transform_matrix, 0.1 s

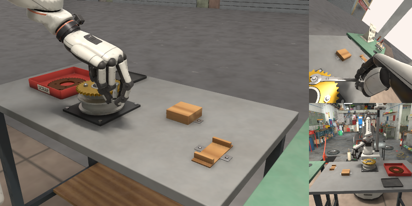R 500 -129 98, 7 -8 -99, 38 -92 10, 8, tips 22 54 176, 35 81 179, 9 87 178, -14 61 79, -31 60 72. Base. Camera 18 -751 409, 66 64 -39, 69 -73 -1
matrix: 0.921 0.382 0.071 0.500 0.387 -0.918 -0.081 -0.129 0.035 0.102 -0.994 0.098; gripper: 0.008; thumb: 0.022 0.054 0.176; index: 0.035 0.081 0.179; middle: 0.009 0.087 0.178; ring: -0.014 0.061 0.079; little: -0.031 0.060 0.072
base: 0.000 0.000 0.000

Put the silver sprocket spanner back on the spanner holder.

matrix: 0.934 0.351 0.064 0.496 0.355 -0.932 -0.075 -0.124 0.034 0.093 -0.995 0.097; gripper: 0.000; thumb: 0.029 0.077 0.167; index: 0.030 0.060 0.171; middle: 0.008 0.071 0.171; ring: -0.015 0.062 0.079; little: -0.030 0.059 0.073
